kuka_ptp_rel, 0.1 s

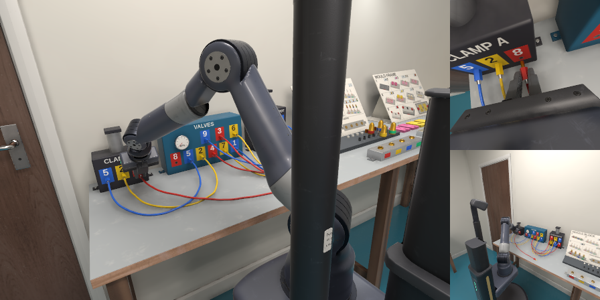R joints -34 36 78 -36 37 57, 605 274 53, 64 1 -77, 1 -100 0, 15. Torso joints 343. Base. Camera -256 366 398, 85 -42 -33, -47 -88 -7

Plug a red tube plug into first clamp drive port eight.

PTP_REL {A1 0.20, A2 0.39, A3 -0.62, A4 0.30, A5 0.08, A6 -0.47}
GRIP(0.0)
